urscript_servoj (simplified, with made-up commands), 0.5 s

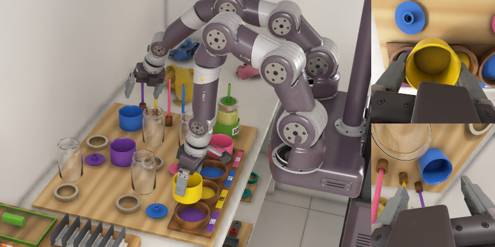R joints 0 48 22 63 -13 27 -116, 639 -215 161, 34 -10 -93, 77 60 22, 94. L joints -9 25 36 116 5 -7 -5, 366 141 105, 16 -2 -99, -16 -99 -1, 85. Torso joints 740. Base. Camera -24 1515 1211, 24 -81 -53, -96 -29 2
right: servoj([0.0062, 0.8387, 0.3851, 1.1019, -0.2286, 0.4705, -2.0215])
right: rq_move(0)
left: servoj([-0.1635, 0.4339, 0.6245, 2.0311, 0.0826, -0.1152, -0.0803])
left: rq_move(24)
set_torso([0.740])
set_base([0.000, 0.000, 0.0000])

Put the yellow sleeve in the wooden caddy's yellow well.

right: servoj([-0.0274, 1.2080, 0.2432, 0.7698, -0.4764, 0.6059, -2.1375])
left: servoj([-0.3695, 0.4061, 0.6555, 2.0739, 0.0266, -0.1625, -0.0217])
left: rq_move(50)
